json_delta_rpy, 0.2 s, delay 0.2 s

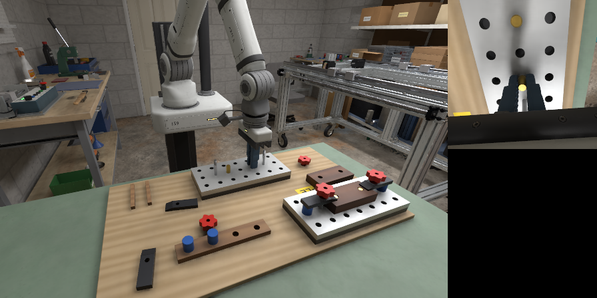R 526 139 56, 0 0 -100, -100 -5 0, 11. Base. Camera 1048 -112 404, -84 26 -47, 30 95 -1

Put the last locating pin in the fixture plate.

{"arm": {"grip": 0.21}}
